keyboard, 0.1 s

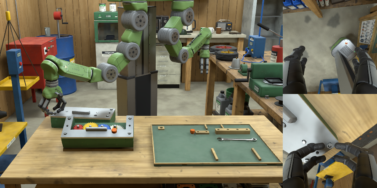R -446 567 1445, -8 99 9, -71 0 -71, 22, tips 19 -19 130, 18 19 130, -18 18 131, -18 -18 131. L 445 519 2163, 0 100 0, -11 0 -99, 126, tips 18 74 147, 18 -74 147, -18 -74 147, -18 74 147. Base. Camera 1498, 0 31 95, 100 0 0

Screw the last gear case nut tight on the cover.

R> a2 s4 q13 x1
